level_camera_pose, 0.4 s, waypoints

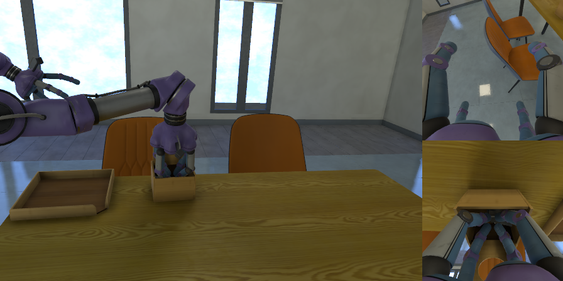R -95 413 875, -5 98 20, -85 -15 51, 18, tips 0 -19 179, 20 0 178, 0 19 179, -19 0 179. L -602 310 1298, 79 58 17, 48 -43 -76, 195, tips 0 110 179, 110 0 179, 0 -110 179, -110 0 179. Camera 469, 2 33 95, 100 -5 0
R476603469495598520415485551018t500500500i500500500m500500500r500500500 L350577574579558517548457424195t500500500i500500500m500500500r500500500

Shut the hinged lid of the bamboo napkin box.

R476600469495598520415485551018i499500500
